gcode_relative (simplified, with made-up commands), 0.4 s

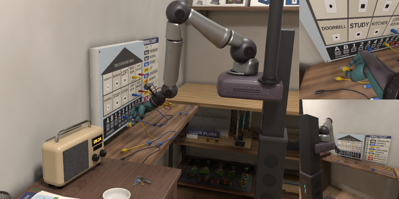R 534 159 134, 32 47 -82, 82 -57 0, 1, tips 15 36 124, 16 59 125, 6 45 63, -10 43 56, -22 42 51. Base. Camera -43 1598 624, 31 -92 -24, -95 -33 1

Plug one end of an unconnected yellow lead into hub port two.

G91 G1 X-7.6 Y-23.5 Z31.6 A0.9 B-0.7 C-15.4 S0.0
